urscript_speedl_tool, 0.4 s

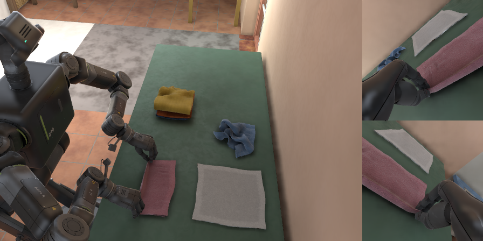R -144 1050 640, 21 98 -3, 97 -21 -11, 0, tips 15 36 125, 21 51 126, 5 50 125, -13 47 122, -28 49 109. L -113 1049 878, 21 98 -3, -97 21 12, 0, tips 16 -40 125, 22 -53 126, 8 -53 126, -12 -47 121, -28 -49 109. Base. Camera 1878, 1 68 73, 100 -2 0

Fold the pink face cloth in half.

speedl(in_tool([0.000, -0.009, 0.000, 0.08, 0.02, 0.01]), a=5) # right
rq_move(255) # right
set_thumb([-0.011, -0.061, 0.046]) # right
set_index([0.005, 0.058, 0.031]) # right
set_middle([-0.003, 0.037, 0.014]) # right
set_ring([-0.003, 0.028, 0.002]) # right
set_little([-0.005, 0.023, 0.005]) # right
speedl(in_tool([0.000, 0.007, 0.001, -0.07, 0.00, 0.00]), a=5) # left
rq_move(255) # left
set_thumb([-0.009, 0.066, 0.051]) # left
set_index([0.007, -0.054, 0.030]) # left
set_middle([0.001, -0.032, 0.014]) # left
set_ring([-0.003, -0.023, 0.003]) # left
set_little([-0.005, -0.021, 0.003]) # left
set_base([0.000, 0.000, 0.000])
